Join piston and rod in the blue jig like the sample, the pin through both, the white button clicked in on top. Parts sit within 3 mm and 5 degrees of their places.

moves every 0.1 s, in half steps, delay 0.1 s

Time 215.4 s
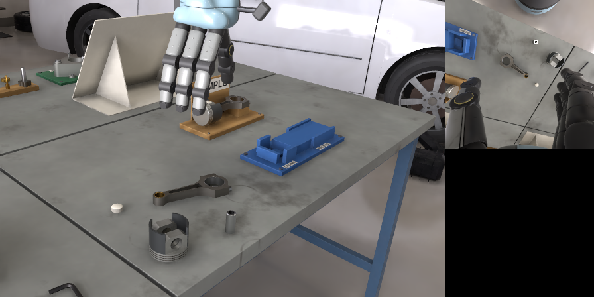C525 R495560447500600500460500409153t500408676i530590678m500590678r470590678e575421398

hold
Ri500503499r500503499
Ri500513494r500513494
Ri500520490r500520490
Ri500527483r500527483
Ri500521485r500521485
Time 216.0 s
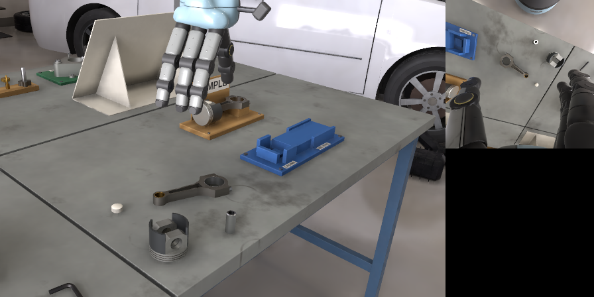C525 R495560447500600500460500409153t500407676i530611668m500590678r470611668e575421398

Ri500513490r500513490
Ri500507494r500507494
hold
hold
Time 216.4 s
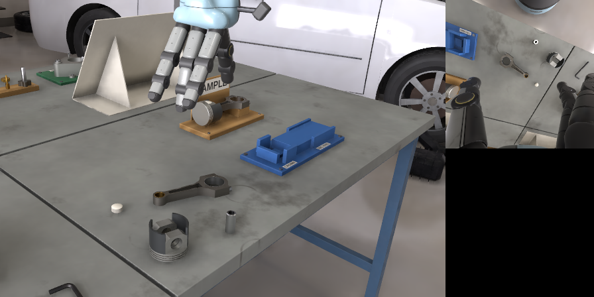C525 R495560447500600500460500409153t500407676i530623658m500590678r470623658e575421398

R500504494502502501500t500504500m500497500
R497510485505506504500t500507500i500502498m500493500r500502498
R496520468509510508500t500510500m500490500
R493532450515516513500t500510499m500490499
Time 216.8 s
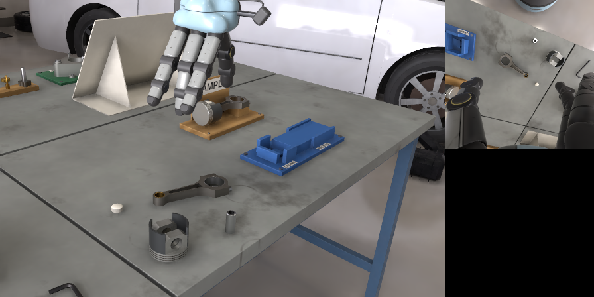C525 R495562444497600503456502410145t500415676i530622660m500582679r470622660e574420395

R493538447518518515500t500509499m500490499
R493536450515516513500t500508500m500490500e485488456
R493532458514514512500t500507500m500490500
R494532461514514512500t500506500m500490500
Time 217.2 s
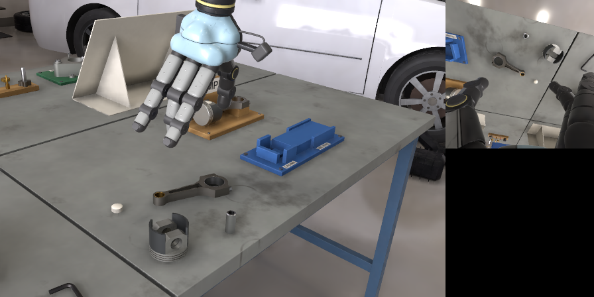C525 R493570434488598515445507417121t500425676i530622660m500569678r470622660e571418386

R494530458514512512500t500507500m500489500
R495528462512510510500t500508500m500489500
R497526469508510509500t500508499m500495500
R496524473508510509500t500508499m500495500
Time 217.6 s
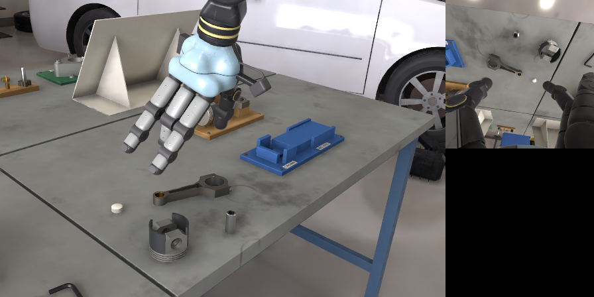C525 R492576426482595524437508423101t500433676i530622660m500557678r470622660e564418374

R496524473508508509500t500508500
R496522471509508508500t500502500m500499500
R495522472509508508500t500503501i500502498m500490500r500502498
R495524472508508509500t500499500i500503497m500499500r500503497
